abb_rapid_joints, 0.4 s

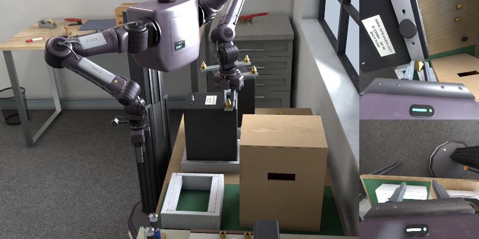R joints 79 113 -121 137 -56 -25 -115, 180 -369 890, 0 1 -100, -63 77 0, 70. L joints 128 -3 -126 109 -43 25 -58, 378 -42 1026, 0 0 -100, 98 20 0, 25. Torso joints 810. Base. Camera 1279 -1405 1790, -58 68 -45, 78 62 -7
T_ROB_R: MoveAbsJ [78.9,113.0,-120.9,136.9,-55.7,-25.2,-114.7], vmax, fine, tool0;
T_ROB_R: g_MoveTo 70.1;
T_ROB_L: MoveAbsJ [127.7,-3.3,-125.9,108.6,-42.9,24.9,-58.2], vmax, fine, tool0;
T_ROB_L: g_MoveTo 24.8;
Set_torso [809.8];
Set_base [0.0,0.0,0.0];

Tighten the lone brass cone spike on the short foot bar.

T_ROB_R: MoveAbsJ [78.9,113.1,-120.8,137.0,-55.9,-25.2,-114.5], vmax, fine, tool0;
T_ROB_L: MoveAbsJ [133.0,-6.8,-130.5,109.5,-34.3,27.2,-104.1], vmax, fine, tool0;
T_ROB_L: g_MoveTo 0.0;
Set_base [0.0,0.1,0.0];
